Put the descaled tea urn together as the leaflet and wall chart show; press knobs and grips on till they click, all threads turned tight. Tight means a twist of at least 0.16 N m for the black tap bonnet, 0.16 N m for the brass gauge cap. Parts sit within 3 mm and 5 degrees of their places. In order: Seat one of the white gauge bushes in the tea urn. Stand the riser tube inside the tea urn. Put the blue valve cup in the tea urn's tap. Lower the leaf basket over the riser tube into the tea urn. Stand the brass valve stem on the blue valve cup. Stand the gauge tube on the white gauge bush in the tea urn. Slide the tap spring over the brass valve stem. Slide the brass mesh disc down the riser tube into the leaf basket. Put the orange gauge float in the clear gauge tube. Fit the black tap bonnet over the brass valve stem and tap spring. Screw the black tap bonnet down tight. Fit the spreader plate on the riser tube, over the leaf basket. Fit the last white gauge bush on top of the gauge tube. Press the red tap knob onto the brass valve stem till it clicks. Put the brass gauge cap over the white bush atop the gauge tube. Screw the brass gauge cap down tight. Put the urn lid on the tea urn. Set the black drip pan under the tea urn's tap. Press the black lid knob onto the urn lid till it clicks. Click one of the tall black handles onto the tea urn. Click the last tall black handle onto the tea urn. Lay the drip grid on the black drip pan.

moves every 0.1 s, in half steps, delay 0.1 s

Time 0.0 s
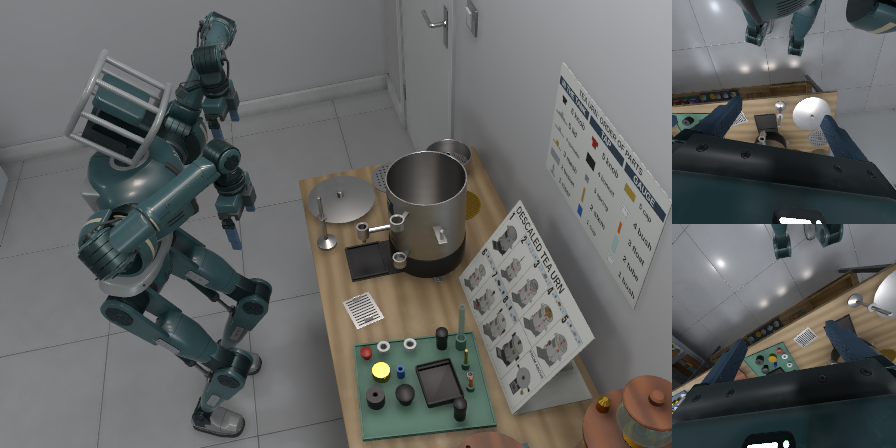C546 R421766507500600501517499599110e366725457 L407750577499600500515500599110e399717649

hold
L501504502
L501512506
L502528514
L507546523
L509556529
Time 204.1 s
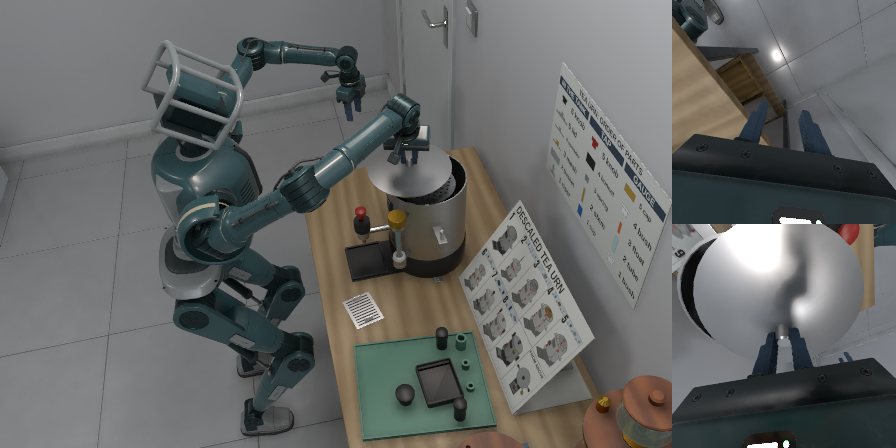C546 R522777565505595531402499518019e462731499 L481829691500600500551500586044e407767699

R545508492
R527508496
hold
hold
R500498500
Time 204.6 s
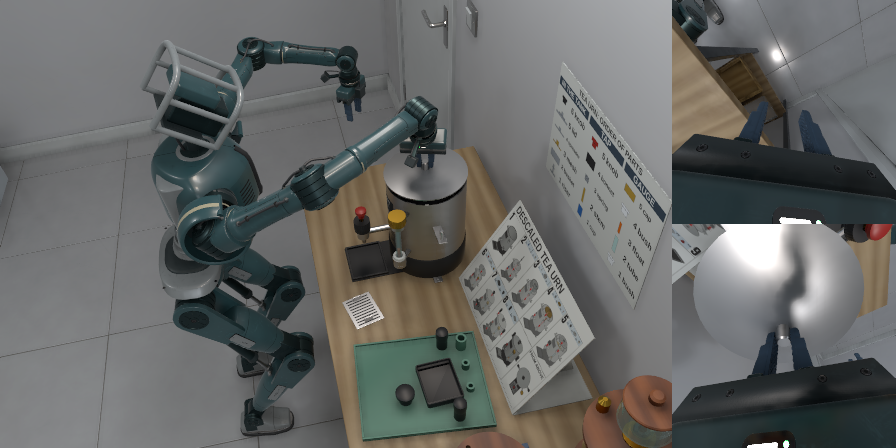C546 R531779563506595529402500519019e466736505 L481829691500600500551500586044e407767699

hold
hold
hold
R499502498
R499508498
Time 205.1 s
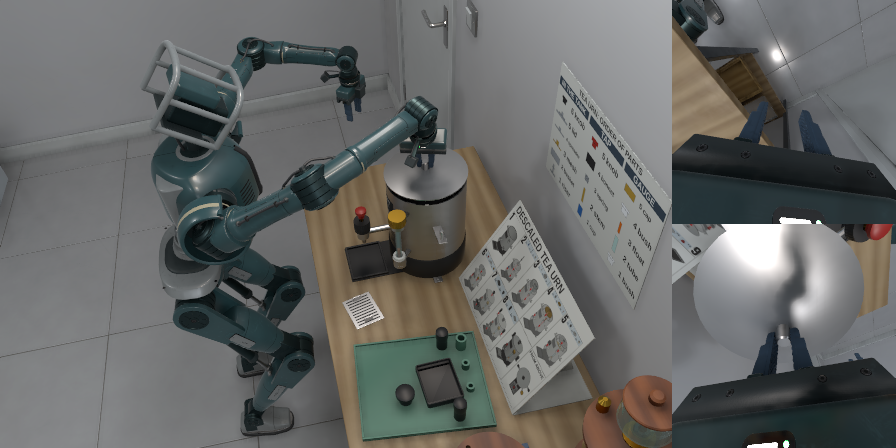C546 R531779564506595529402500519019e466736505 L481829691500600500551500586044e407767699

R500510500
R500510500
R500510500500498500500
R500512500500498500521
R498508501
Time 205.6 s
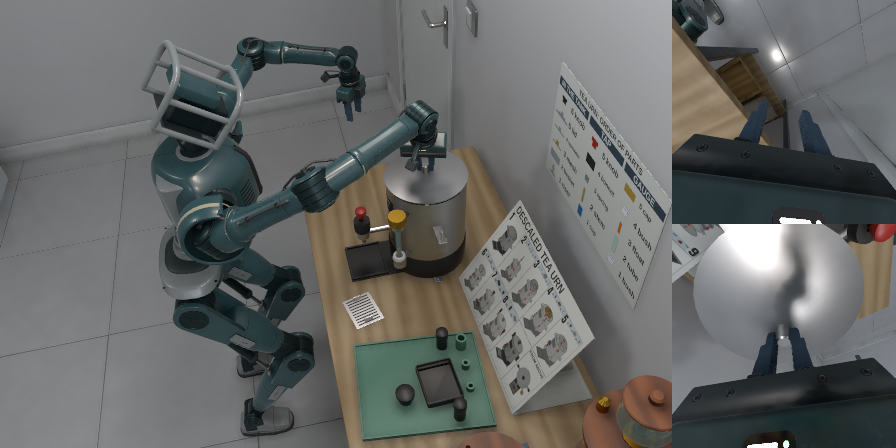C546 R531782563506595530402500518023e467737504 L481829691500600500551500586044e407767699

hold
hold
hold
hold
R500486500
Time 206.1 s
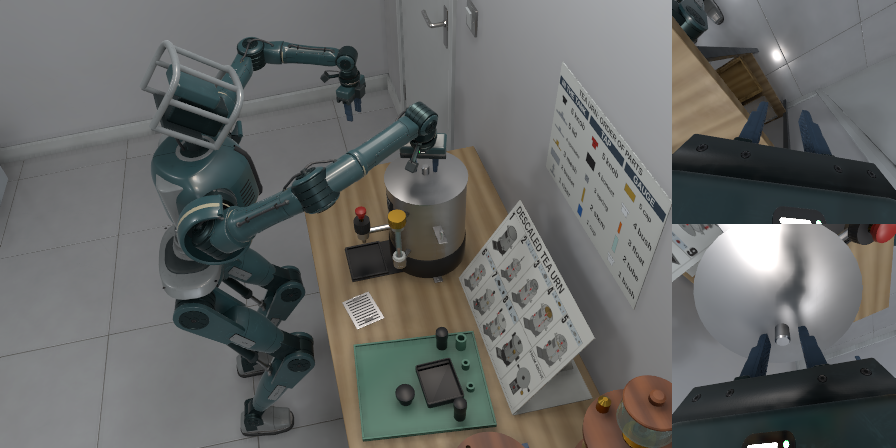C546 R531783563506595530402500518040e467737504 L481829691500600500551500586044e407767699

R501472497500500500479
R496456482
R493454466501494502500
R490472451503468501500
R488500446504440500500
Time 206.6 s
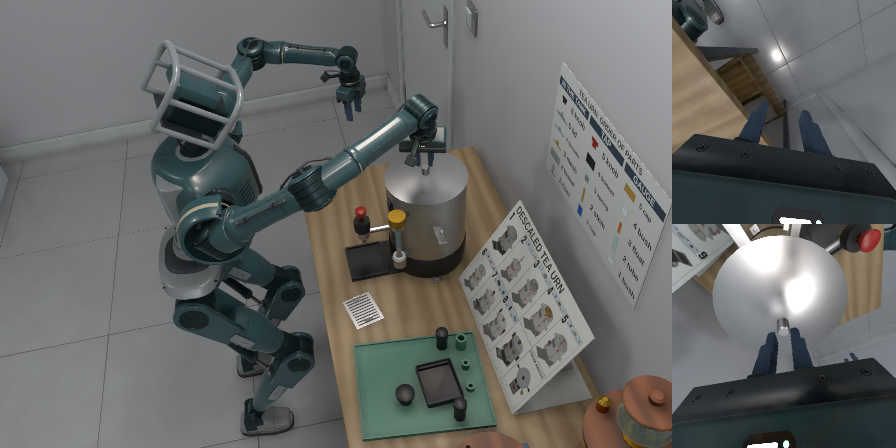C546 R529774557503595531400500509019e465736502 L481829691500600500551500586044e407767699

R485522434507426501500
R480528425507424501500
R479534417505422502500
R479536413506422504500
R482538409504422505500
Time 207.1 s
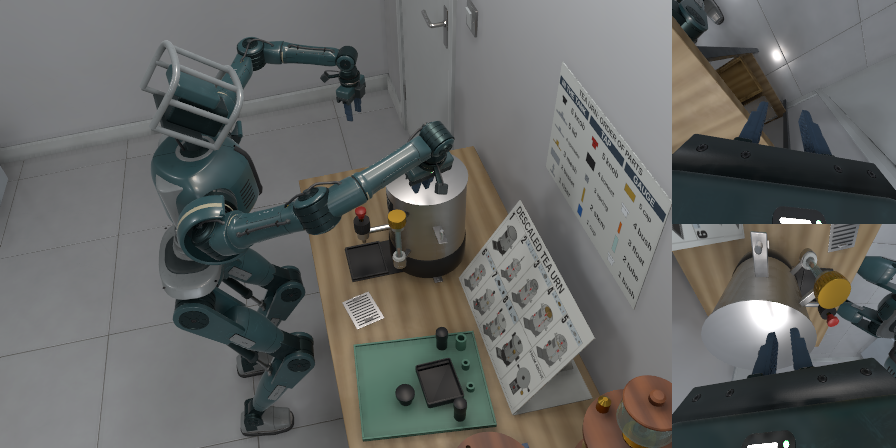C546 R524781537479593530417500444019e468744492 L481829691500600500551500586044e407767699

R481538407504422505500
R479540408504422505500
R480544410503424505500e505518487
R482548411501424506500e499506494
R485550412501422506500e497500495
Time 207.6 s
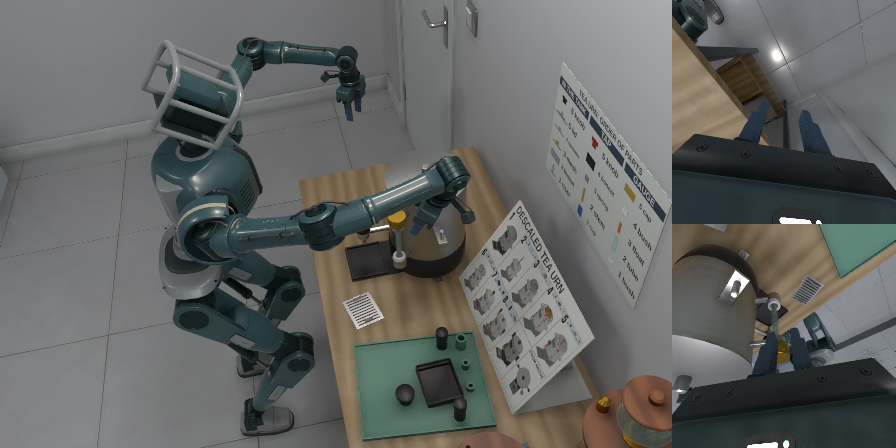C546 R519791516461591514466500406019e469750488 L481829691500600500551500586044e407767699

R486552414501422506500e496504486
R487556416499422507500
R488562417499422507500
R491562420498422505500
R493564419498422505500
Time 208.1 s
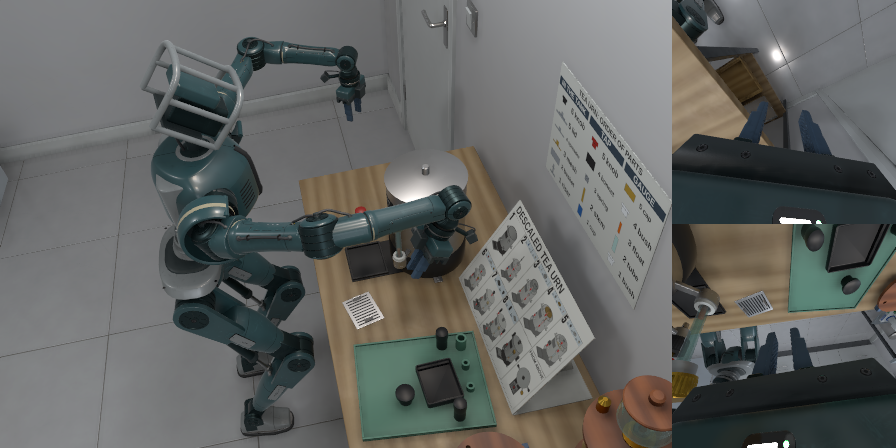C546 R516806493456588484534500406019e468752484 L481829691500600500551500586044e407767699

R493564419496422506500
R494564421495422504500
R495564423495424503500
R497562424495424503500e464522437
R499562428495424503500e459540431
